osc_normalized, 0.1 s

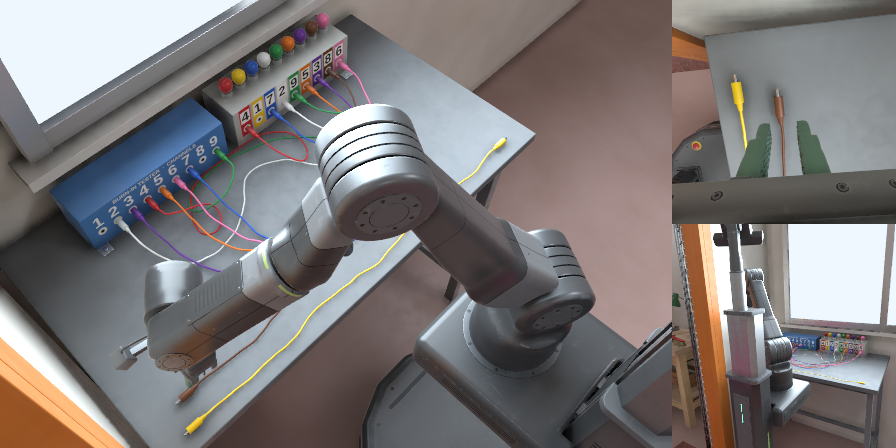R 383 439 869, 0 16 -99, 100 -1 0, 25. Base. Camera -32 518 1847, 38 -38 -84, -71 -71 0

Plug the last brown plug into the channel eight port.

[-0.015, 0.022, -0.009, -0.005, -0.005, 0.008, 0.55, 0.000, 0.000, 0.000]
